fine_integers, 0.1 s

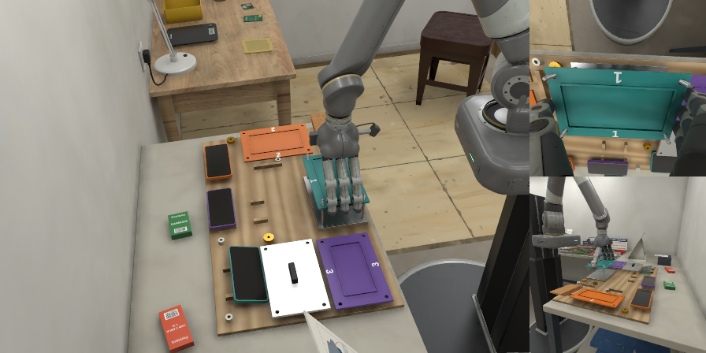R 463 15 88, 3 -1 -100, -15 99 -2, 152, tips 0 -112 163, 30 108 167, 0 108 167, -30 108 166. Base. Camera 560 1025 966, 6 -76 -65, -100 -2 -7
46306,1491,8813,-2277,31011,-252,15230,0,-11185,16308,3034,10772,16667,0,10782,16663,-3034,10754,16632,0,0,0

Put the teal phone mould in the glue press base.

46224,1512,9114,-2212,31016,-257,15230,0,-9886,17070,3034,10062,17058,0,10064,17060,-3034,10042,16997,-12,0,0
